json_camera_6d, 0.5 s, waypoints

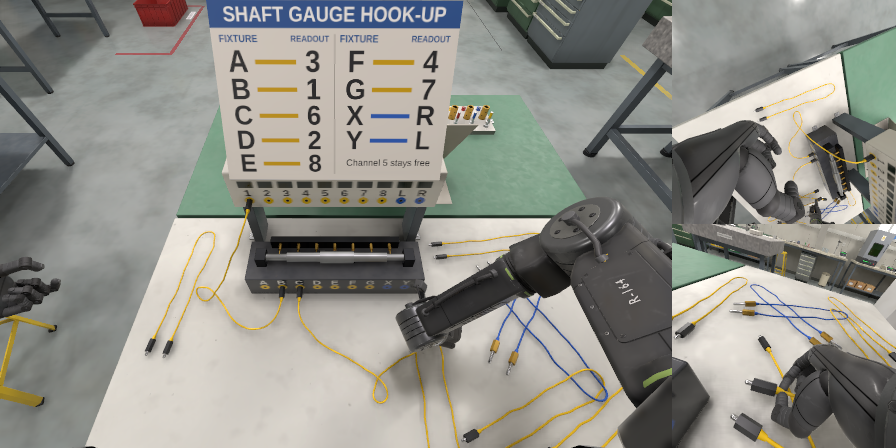R 233 229 739, -8 21 97, 98 20 3, 0, tips 13 30 90, 16 43 92, 6 37 55, -8 34 49, -18 33 44. L -441 78 491, 92 -19 35, 18 -59 -79, 23, tips 13 -15 90, 14 -64 91, 5 -36 63, -8 -34 56, -18 -33 50. Base. Head 0 53. Camera 752, 0 -61 -80
{"right": {"position": [0.233, 0.229, 0.739], "rotation": [0.187, -0.957, 0.223, 0.979, 0.199, 0.032], "gripper": 0.000, "thumb": [0.013, 0.030, 0.090], "index": [0.016, 0.043, 0.092], "middle": [0.006, 0.037, 0.055], "ring": [-0.008, 0.034, 0.049], "little": [-0.018, 0.033, 0.044]}, "left": {"position": [-0.441, 0.078, 0.491], "rotation": [-0.353, -0.785, 0.510, 0.176, -0.591, -0.787], "gripper": 0.023, "thumb": [0.013, -0.015, 0.090], "index": [0.014, -0.064, 0.091], "middle": [0.005, -0.036, 0.063], "ring": [-0.008, -0.034, 0.056], "little": [-0.018, -0.033, 0.050]}, "base": [0.000, 0.000, 0.000], "head": [-0.002, 0.919]}

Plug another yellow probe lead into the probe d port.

{"right": {"position": [0.224, 0.196, 0.705], "rotation": [0.228, -0.941, 0.249, 0.966, 0.251, 0.065], "gripper": 0.000, "thumb": [0.015, 0.037, 0.087], "index": [0.017, 0.037, 0.088], "middle": [0.006, 0.037, 0.053], "ring": [-0.008, 0.035, 0.047], "little": [-0.018, 0.034, 0.044]}, "left": {"position": [-0.441, 0.078, 0.491], "rotation": [-0.353, -0.784, 0.511, 0.176, -0.592, -0.787], "gripper": 0.023, "thumb": [0.014, -0.015, 0.090], "index": [0.014, -0.065, 0.091], "middle": [0.005, -0.036, 0.063], "ring": [-0.008, -0.034, 0.055], "little": [-0.018, -0.033, 0.051]}, "base": [0.000, 0.000, 0.000], "head": [-0.002, 0.918]}
